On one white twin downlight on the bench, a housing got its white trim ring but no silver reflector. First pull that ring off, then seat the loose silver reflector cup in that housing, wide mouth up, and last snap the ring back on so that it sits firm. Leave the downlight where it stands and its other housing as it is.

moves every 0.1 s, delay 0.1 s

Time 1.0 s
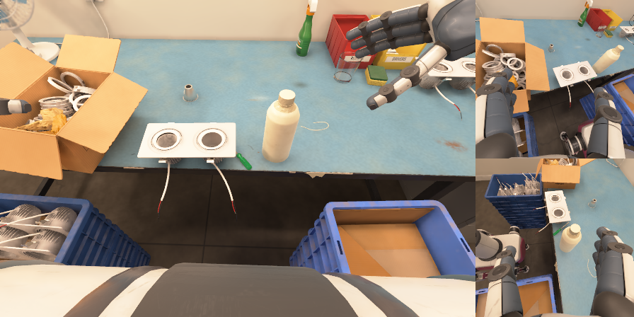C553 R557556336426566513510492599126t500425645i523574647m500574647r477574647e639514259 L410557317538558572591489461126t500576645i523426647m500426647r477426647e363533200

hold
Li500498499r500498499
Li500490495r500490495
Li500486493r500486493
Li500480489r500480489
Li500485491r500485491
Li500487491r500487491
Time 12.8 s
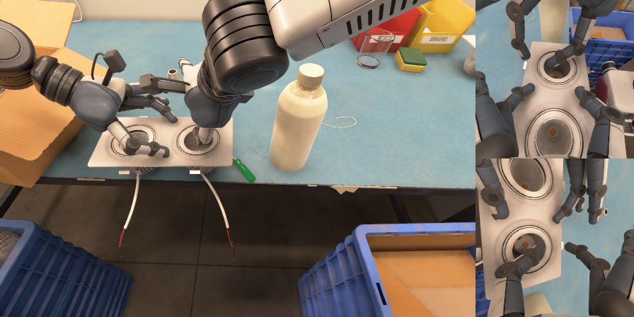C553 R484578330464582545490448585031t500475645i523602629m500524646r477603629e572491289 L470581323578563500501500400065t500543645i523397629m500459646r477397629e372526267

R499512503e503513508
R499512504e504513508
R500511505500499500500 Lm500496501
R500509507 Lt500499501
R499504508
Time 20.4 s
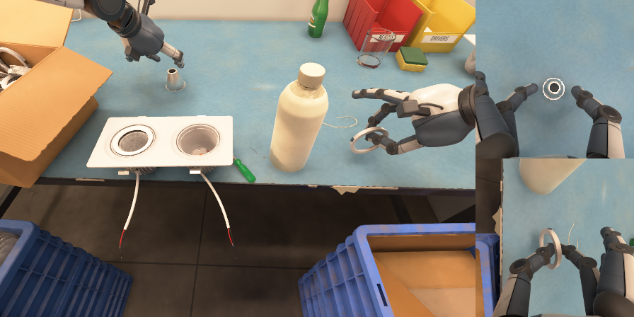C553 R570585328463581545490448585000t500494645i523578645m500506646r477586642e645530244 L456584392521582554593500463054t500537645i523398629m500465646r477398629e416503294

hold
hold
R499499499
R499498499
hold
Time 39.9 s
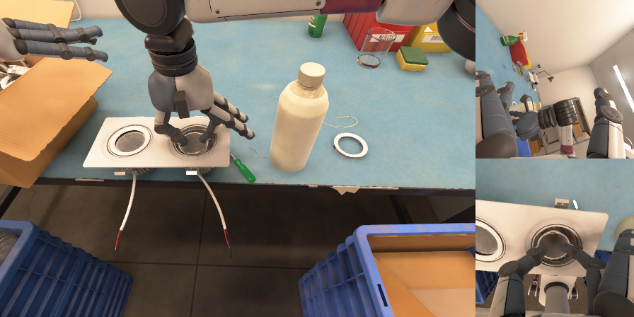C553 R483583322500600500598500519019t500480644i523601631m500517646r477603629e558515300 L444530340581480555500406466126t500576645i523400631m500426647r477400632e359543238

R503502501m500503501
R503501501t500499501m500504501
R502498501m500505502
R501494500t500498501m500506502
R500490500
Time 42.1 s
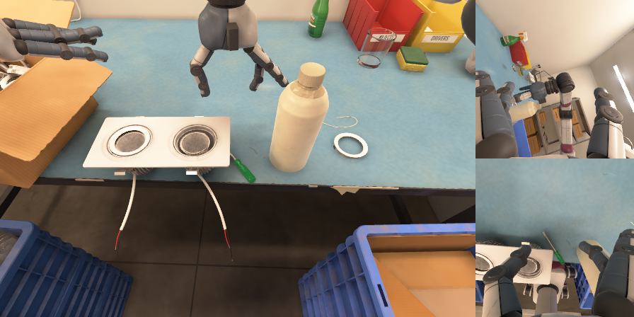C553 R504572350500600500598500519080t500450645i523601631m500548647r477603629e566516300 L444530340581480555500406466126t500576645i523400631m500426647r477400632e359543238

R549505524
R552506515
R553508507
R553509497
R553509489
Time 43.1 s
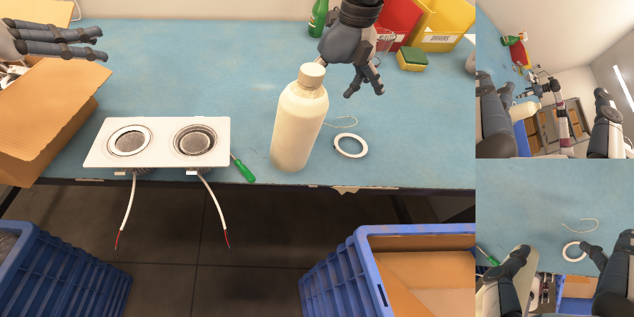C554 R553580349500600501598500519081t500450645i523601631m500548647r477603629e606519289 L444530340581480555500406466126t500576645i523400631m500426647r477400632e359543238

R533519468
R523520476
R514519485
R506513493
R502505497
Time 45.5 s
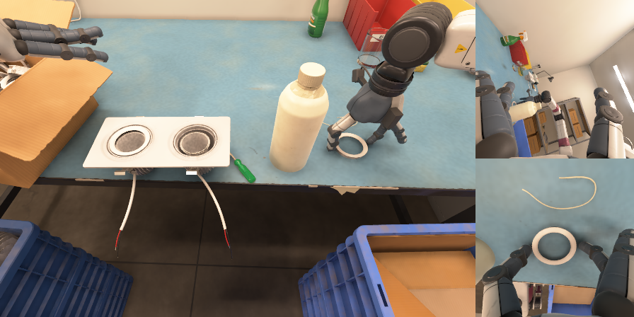C553 R568601335501600500598499519076t500453645i523600632m500548646r477603629e622527279 L444530340581480555500406466126t500576645i523400631m500426647r477400632e359543238

hold
Rt500502500m500494500
Rt500502500m500494500
Rt500503500
Rt500504500
Rt500500501m500499500
Rt500503500i500502498m500494500r500498502
Rt500505500i500498501m500490500r500494505
R500500500i500496503
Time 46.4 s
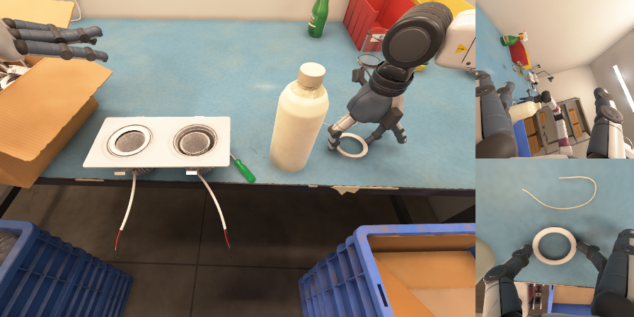C553 R568601335500600500598500519070t500455645i523599632m500542646r477602630e623527279 L444530340581480555500406466126t500576645i523400631m500426647r477400632e359543238

R500496500t500506500i500495504r500494505
R500491500i500497502r500494505
R499485501t500507499r500494505
R496481504m500491499r500493505
R489478512i500502499r500497502
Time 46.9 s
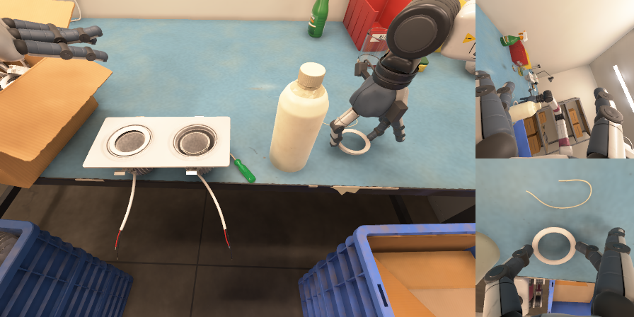C553 R567595336500600500598500519068t500456645i523589640m500541647r477592638e622525279 L444529340581480555500406466126t500576645i523400631m500426647r477400632e359543238

R481476521
R471476528t500506500r500499500
R465478531
R461481531r500497502
R458483529r500495503
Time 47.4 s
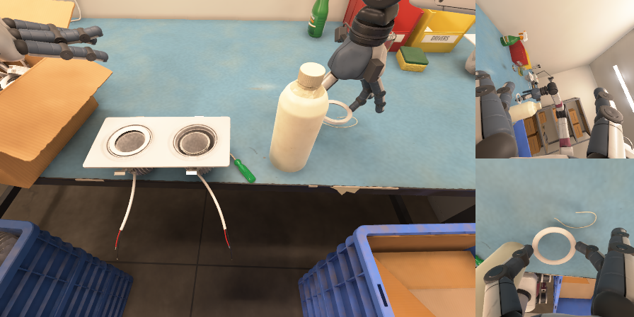C554 R552583350500600500598500519068t500455645i523591638m500541647r477589640e605520290 L444530340581480555500406466126t500576645i523400631m500426647r477400632e359543238

R456485525
R453486521
R451486515
R449486509
R449487500
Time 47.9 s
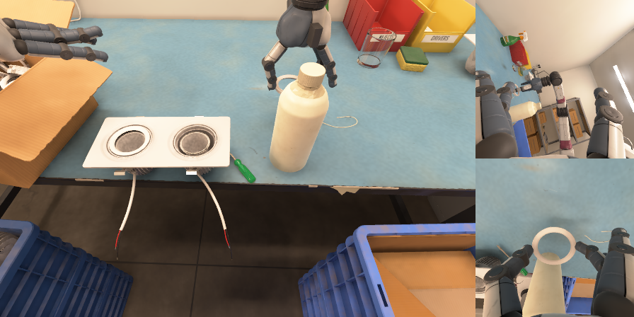C554 R527575359500600499598500519068t500455645i523592638m500541647r477584642e579518299 L444530340581480555500406466126t500576645i523400631m500426647r477400632e359543238

R449489492
R451490483
R454491476
R458493470
R461495465
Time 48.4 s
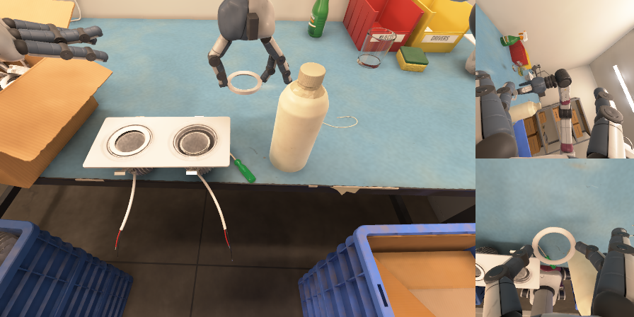C553 R502570349501600500598499519068t500455645i523592638m500541647r477584642e564514300 L444530340581480555500406466126t500576645i523400631m500426647r477400632e359543238

R465496460
R468498457
R472502457
R476506459
R483510468
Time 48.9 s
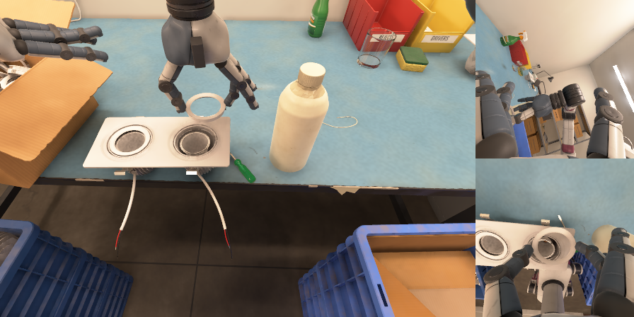C553 R486571328501600501598499519068t500455645i523592638m500541647r477584642e560510298 L444530340581480555500406466126t500576645i523400631m500426647r477400632e359543238

R490512478
R496509489
hold
hold
hold
hold
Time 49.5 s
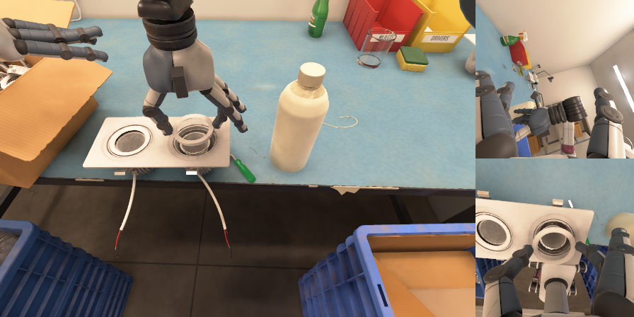C553 R484574322500600500598500519068t500455645i523592638m500541647r477584642e559511298 L444530340581480555500406466126t500576645i523400631m500426647r477400632e359543238

R500504500
R500508500500500501500
R500509501
R500509501
R499509500
R499508500t500505500m500493500r500499500
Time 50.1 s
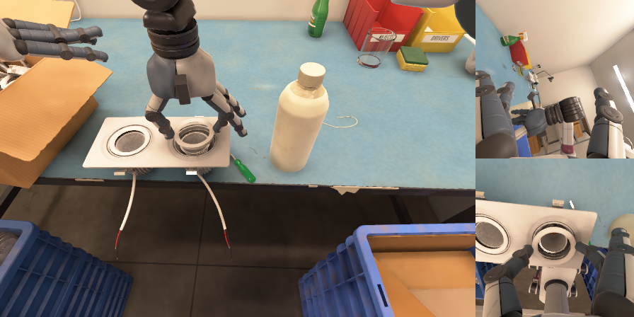C554 R484577322499600500598500519068t500455645i523592638m500541647r477584642e560512299 L444530340581480555500406466126t500576645i523400631m500426647r477400632e359543238

R500504500t500502500m500498500
Rt500499500m500501500r500501500
Rt500498500m500502500r500501500
Rt500496500m500503500
Rt500497500
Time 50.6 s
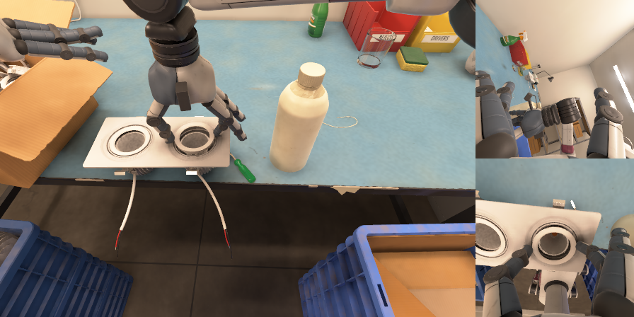C553 R483579322500600500598500519071t500454645i523592638m500542647r477585642e560513299 L444530340581480555500406466126t500576645i523400631m500426647r477400632e359543238

Rt500498500m500503500
Rt500499500
Rt500501500m500502500
Rm500502500
hold
R500498500
R500495500t500504500i500511491m500496500r500518487
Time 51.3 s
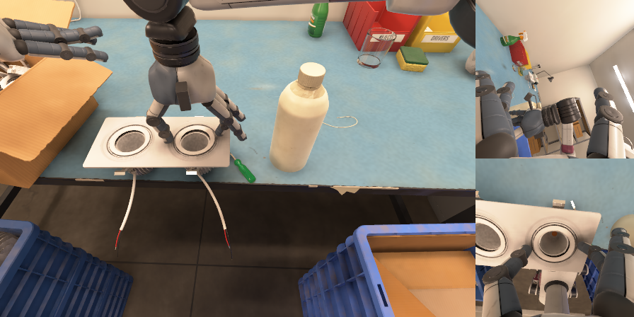C553 R483579322500600500598500519076t500452645i523592638m500546646r477585642e560513299 L444530340581480555500406466126t500576645i523400631m500426647r477400632e359543238

R500495500t500512500m500488500
R500497500t500511500m500488500
R500498500t500511500m500489500
R500498500t500503500i500501499m500495500
R500498500t500502500i500501499
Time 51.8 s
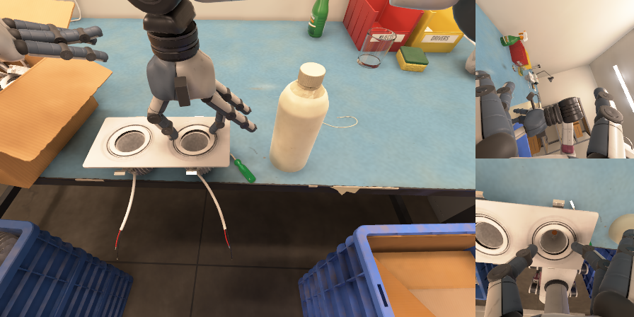C554 R484577322499600500598500519051t500464645i523602630m500533647r477602630e560512299 L444530340581480555500406466126t500576645i523400631m500426647r477400632e359543238

R500498500t500502500m500497500
R500498500t500506499i500497502m500492499r500498502
R500498500t500502500i500500499m500498500r500500499
Rt500502500i500501499m500501500
Rr500502498
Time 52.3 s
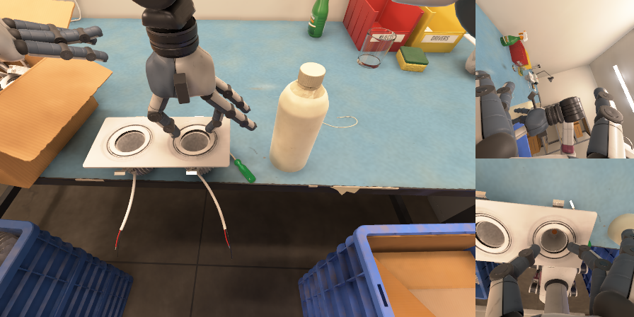C553 R484576322499600500598500519045t500467645i523601630m500529646r477600632e560512299 L444530340581480555500406466126t500576645i523400631m500426647r477400632e359543238

Rr500504496
Rr500504496
hold
Rr500504496
Rr500504496
R500501499
hold
R501500500
hold
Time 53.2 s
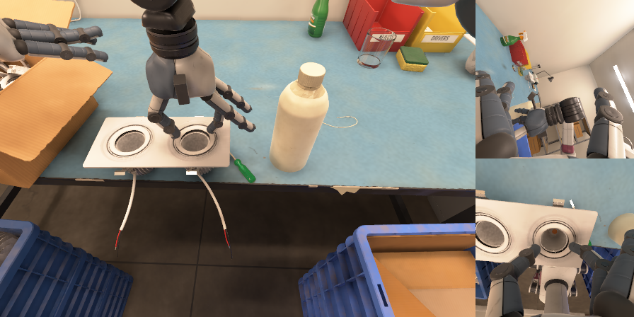C553 R484576322499600500598500519046t500467645i523603629m500531646r477599632e560512299 L444530340581480555500406466126t500576645i523400631m500426647r477400632e359543238

hold
hold
R499504500
R499507500
R500508500499500499500
R500506500
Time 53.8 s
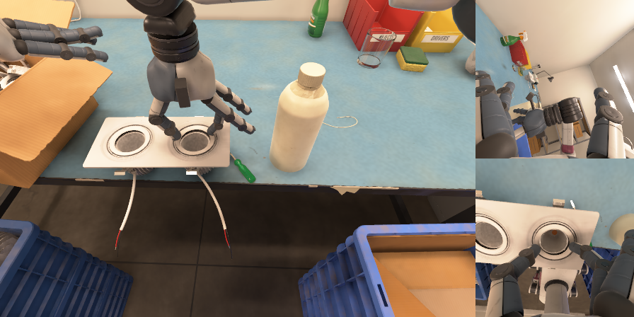C554 R484579322500600500598500519046t500467645i523603629m500531646r477599632e560513299 L444530340581480555500406466126t500576645i523400631m500426647r477400632e359543238

R500505500
R500505500
R500507500
R500510500
R500513500t500499500
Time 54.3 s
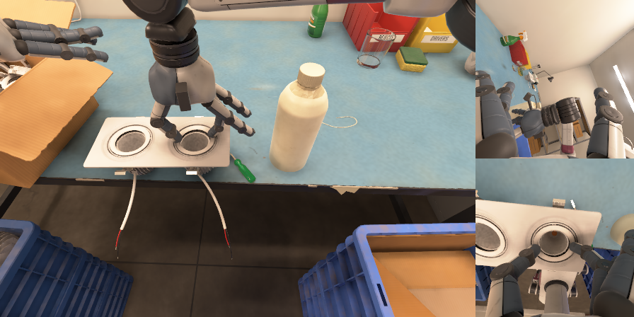C553 R483580322500600500598500519046t500467645i523603629m500532646r477599632e559514300 L444530340581480555500406466126t500576645i523400631m500426647r477400632e359544238

R501515500m500500501
R501516500
R500518500t500500501i500499501r500503497
R500518500i500498502r500502498
Ri500497503
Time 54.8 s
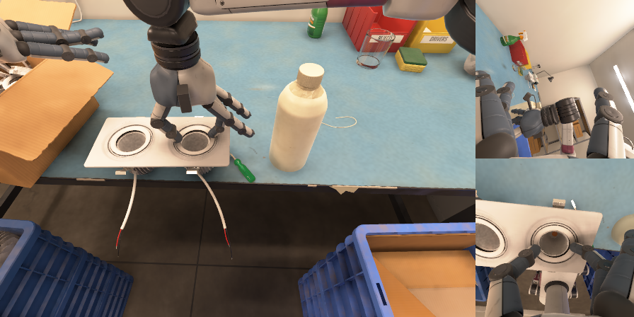C553 R483580323499600500598501519047t500468644i523602629m500532645r477599633e559515300 L444530340581480555500406466126t500576645i523400631m500426647r477400632e359544239

Rr500502498
R501517500t500500501r500504496
R501514500t500499501i500499500m500500502r500504496
R501510500t500497501i500501499m500501502r500504496
R501505500t500496501i500503497m500502502
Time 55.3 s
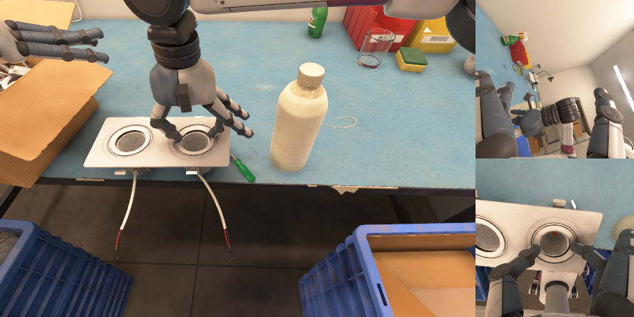C553 R483580322499600500598501519047t500467644i523598633m500532645r477597634e560514300 L444530340581480555500406466126t500576645i523400631m500426647r477400632e359544238

R500500500i500503497m500503502
R500495500t500496501i500504496m500504502
R500491500t500496501i500503498
R500490500t500499501i500502498r500504497
R500494500i500504496
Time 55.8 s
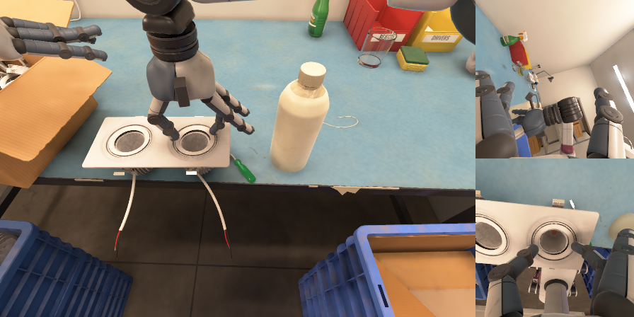C553 R484577322500600500598500519054t500463645i523600632m500535647r477597634e559512299 L444529340581480555500406466126t500576645i523400631m500426647r477400632e359543237

R500498500m500499500
Rr500504496
hold
Rr500504497
hold
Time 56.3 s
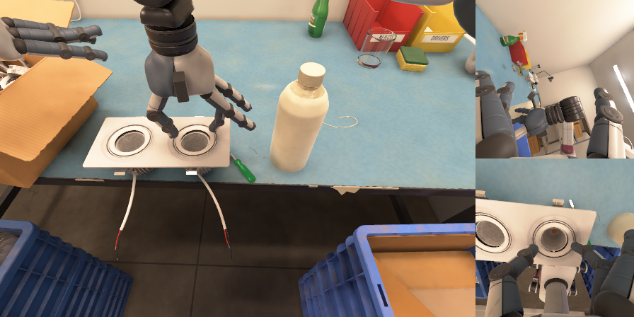C553 R484576322500600499598500519053t500464645i523602629m500534647r477599632e559512299 L444529340581480555500406466126t500576645i523400631m500426647r477400632e359543238

hold
Rr500501499
R500502500
hold
hold
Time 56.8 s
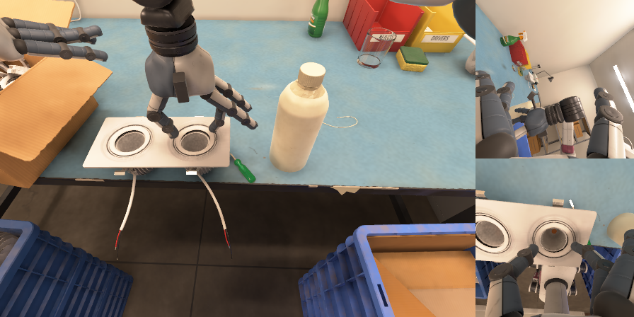C554 R484576322500600499598500519053t500464645i523602629m500534647r477602629e559512299 L444529340581480555500406466126t500576645i523400631m500426647r477400632e359543238

hold
R500494499t500492500m500508500
R501486498501500500500t500484500m500516500
R503479496504500501500t500482500m500518500
R504476492507500502500t500487499
R507476488509500502500
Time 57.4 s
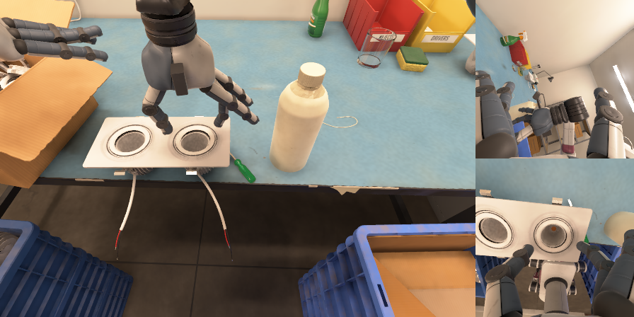C554 R484570320499600503598500519081t500450646i523602629m500549647r477602629e562507297 L444529340581480555500406466126t500576645i523400631m500426647r477400632e359543238

R509477485511500502500
R509478483512500502500
R510480481512500502500
R510482481512500502500
R510483482511499502500
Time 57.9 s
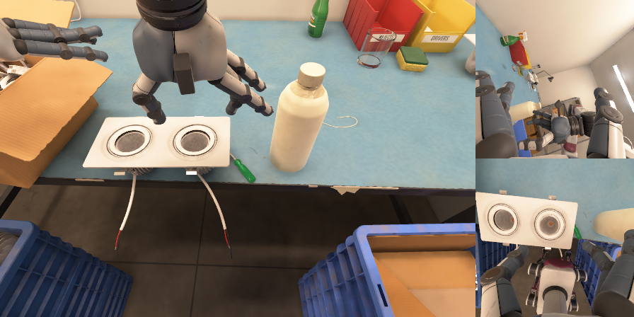C553 R489558312495597524598500519089t500446645i523602629m500553647r477602629e572494291 L444530340581480555500406466126t500576645i523400631m500426647r477400632e359543238

R509483483510500502500e514492493
R508483485508500502500e512500498
R507486488506500501500e510502500
R505489492505500501500e505502500
R502494496503500500500
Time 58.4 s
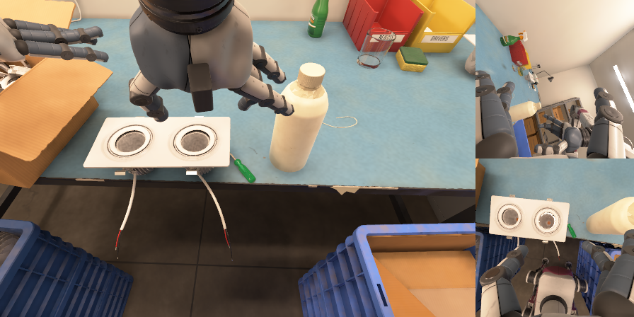C553 R493549305492591540598500519089t500446645i523602629m500553647r477602629e577492289 L444530340581480555500406466126t500576645i523400631m500426647r477400632e359543238

hold
hold
R500501500
hold
hold
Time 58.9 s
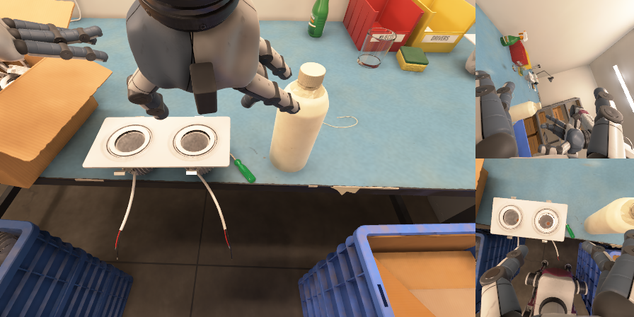C554 R494548304492591541598500519089t500446645i523602629m500553647r477602629e577492289 L444530340581480555500406466126t500576645i523400631m500426647r477400632e359543237

hold
hold
hold
hold
hold
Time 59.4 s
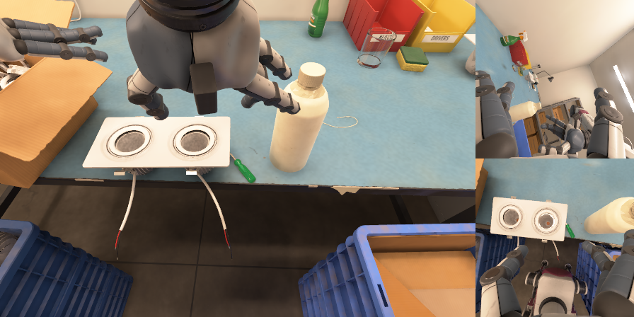C553 R494548304492591541598500519089t500446645i523602629m500553647r477602629e577492289 L444529340581480555500406466126t500576645i523400631m500426647r477400632e359543238

hold
hold
hold
hold
hold
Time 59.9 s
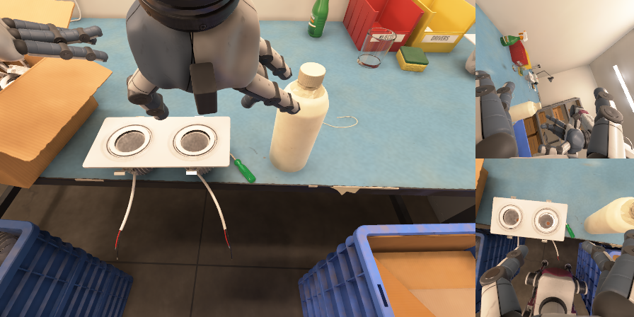C553 R494548304492591541598500519089t500446645i523602629m500553647r477602629e577492289 L444529340581480555500406466126t500576645i523400631m500426647r477400632e359543238

done
